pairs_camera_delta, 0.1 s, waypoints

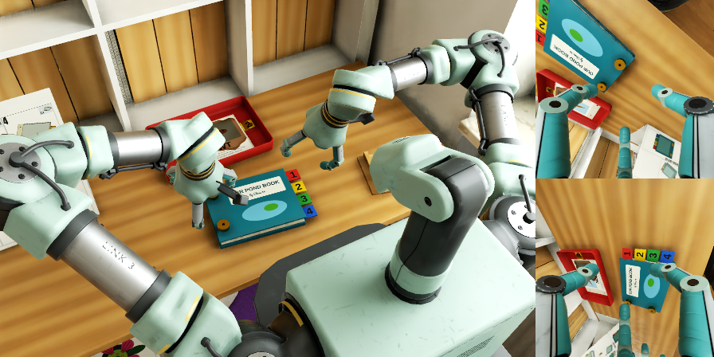R 87 -65 1103, -26 36 90, -22 88 -42, 80, tips 0 -49 146, 42 23 147, -41 24 147. L -130 40 1018, -7 41 91, -3 91 -42, 85, tips 0 50 147, 43 -25 147, -44 -25 146. Base. Camera 977, 0 -63 -78

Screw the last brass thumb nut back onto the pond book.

R: position x=+1 y=-2 z=-1 rotation rx=-0.1 ry=-0.1 rz=-0.1 grip=+5 thumb thumb_x=+0 thumb_y=-1 thumb_z=+0 index index_x=+3 index_y=+1 index_z=+0 middle middle_x=-2 middle_y=+2 middle_z=+0 | L: position x=-1 y=-2 z=-3 rotation rx=+0.3 ry=-0.2 rz=+0.2 grip=-1 thumb thumb_x=+0 thumb_y=+0 thumb_z=+0 index index_x=+0 index_y=+0 index_z=+0 middle middle_x=+0 middle_y=+0 middle_z=+0 | base forward=+0 left=+0 turn_left=+0.0
